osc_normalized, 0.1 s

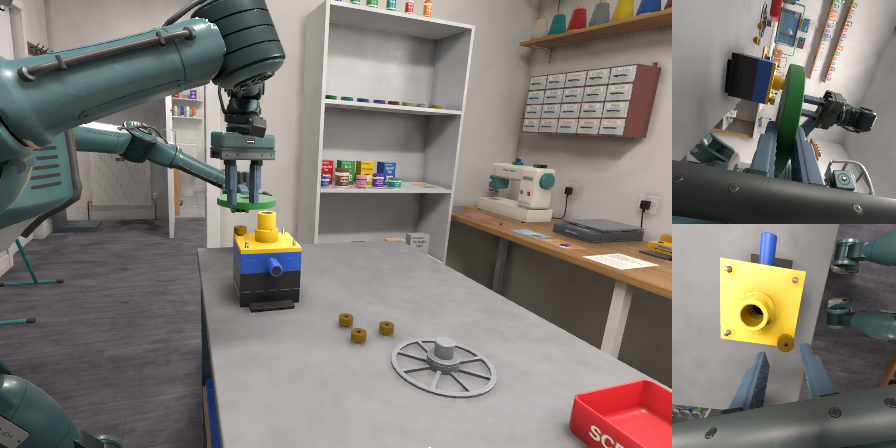R 427 51 185, 0 -1 -100, -97 -23 1, 36. L 504 303 140, -15 -99 1, 1 1 100, 16. Base. Camera 203 -714 323, 48 85 -22, 88 -48 6

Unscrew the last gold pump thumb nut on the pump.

[0.000, 0.001, -0.029, 0.000, 0.000, -0.017, 0.35, 0.000, 0.000, 0.000, 0.000, 0.000, 0.000, 0.76, 0.000, 0.000, 0.000]
